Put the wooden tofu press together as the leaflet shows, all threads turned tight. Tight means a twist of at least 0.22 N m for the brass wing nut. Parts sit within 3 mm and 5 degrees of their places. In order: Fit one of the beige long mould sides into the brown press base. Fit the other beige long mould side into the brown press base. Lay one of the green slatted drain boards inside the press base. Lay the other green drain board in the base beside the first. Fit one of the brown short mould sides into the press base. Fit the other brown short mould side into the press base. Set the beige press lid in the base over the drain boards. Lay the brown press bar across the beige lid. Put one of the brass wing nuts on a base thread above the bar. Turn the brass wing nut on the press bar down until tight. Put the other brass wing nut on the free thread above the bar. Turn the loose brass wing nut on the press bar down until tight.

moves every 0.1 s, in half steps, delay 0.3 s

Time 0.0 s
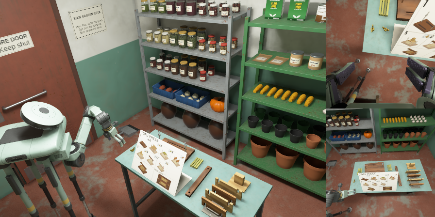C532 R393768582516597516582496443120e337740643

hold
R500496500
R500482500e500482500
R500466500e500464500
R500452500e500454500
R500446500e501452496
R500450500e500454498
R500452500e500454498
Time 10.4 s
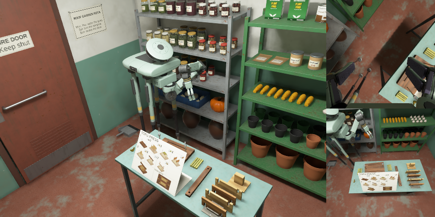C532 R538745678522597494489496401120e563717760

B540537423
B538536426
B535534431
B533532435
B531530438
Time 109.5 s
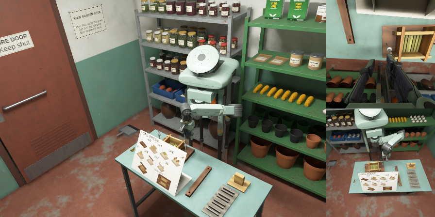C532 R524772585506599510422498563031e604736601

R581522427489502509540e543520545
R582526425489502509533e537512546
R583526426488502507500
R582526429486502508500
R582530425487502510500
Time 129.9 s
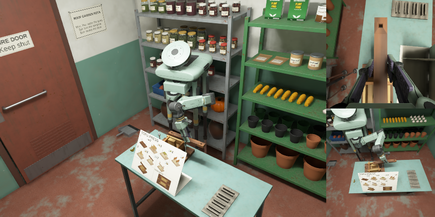C532 R518771583529593478439500420033e565738654

B493467500
B493470500
B494473500
B495477500
B496481500
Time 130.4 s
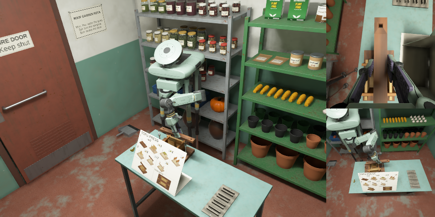C532 R503771597529593478440500420033e550738668

B496485500
B497490501
B498494500
hold
hold
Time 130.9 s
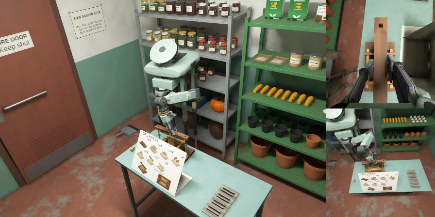C532 R494771604529593478440500420033e541738676

hold
hold
R500504500
R501520502e505494509
R503534501e506488515
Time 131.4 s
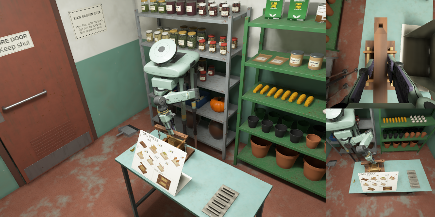C532 R493771606529593478440500420033e540738677

R503524501e502486512
R500508500
hold
hold
R499508503
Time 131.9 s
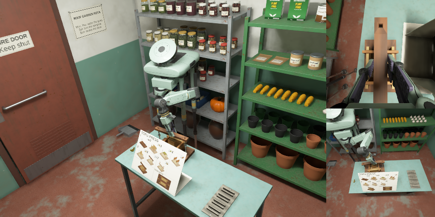C532 R493776606529593478440500420033e541736679

R499518503
R501520502
R501516502
R499514503
R500518500
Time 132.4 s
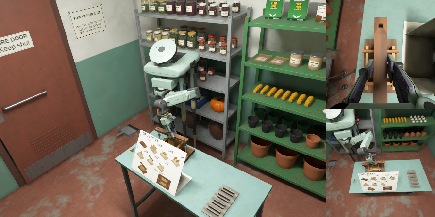C532 R493779606529593478440500420033e541737679

R500524500
R500532500
R500534500
R500530500
R500518500
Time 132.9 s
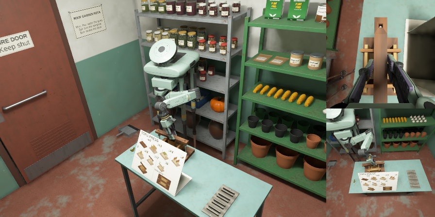C532 R493784607529593478440500420033e542739679

hold
hold
R500502500500500500518
hold
hold
hold
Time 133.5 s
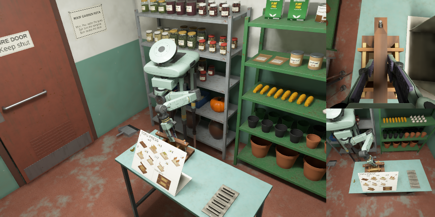C532 R493789606529593478440500420033e543742679

hold
hold
hold
hold
R498472501
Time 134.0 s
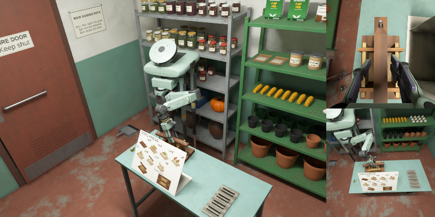C532 R493789606529593478440500420052e543742679

R494444501500502500500
R475438505506514499500
R454452507512526500491
R435468511515534498500
R430482514515534498500
R424490515515536498500
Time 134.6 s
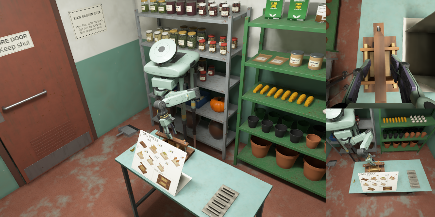C532 R490779607528594479434502425052e541738679

R425498514513536499500
R424502515513538502500
R424504515513536502500e465512462
R425508514513536502500
R425512514513536502500
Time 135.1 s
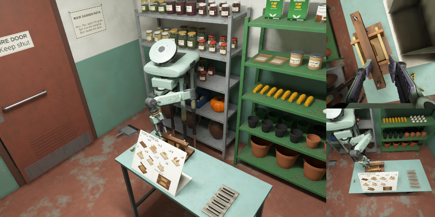C532 R471776611523596483414511450043e532735671

R428514515512536500500
R428516515510536501500
R425520514511538503500
R427522513511538503500
R429524512511538503500
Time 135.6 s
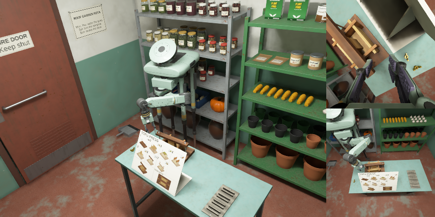C532 R451778615517598487403515483043e522737661

R430526514509536504500
R433528514509536504500e463504482
R434532513507536505500e462498485
R436534512507536505500
R436540512507538505500
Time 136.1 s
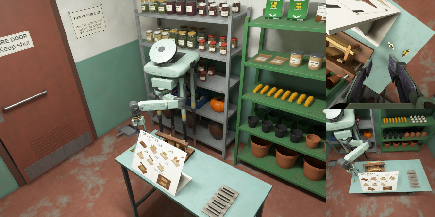C532 R434784618511599492402512514043e510742653

R440546511507538505500
R446550509506536506500
R452556508507538508500
R461560508506536506500
R473562506503528505500
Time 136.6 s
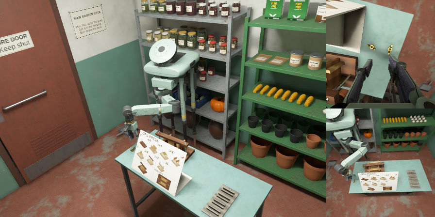C532 R416795622505600497414506550043e500746648

R482558505503520505500
R492536502502510504500
hold
R500500500
hold
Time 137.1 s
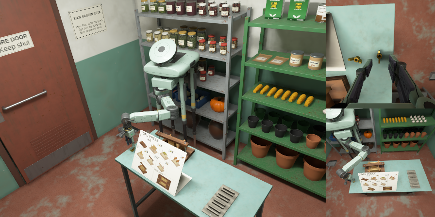C532 R408810623500600500429500571043e495756644

R501504497
R503522494
R506542490499498498500
R504552491
R503550496
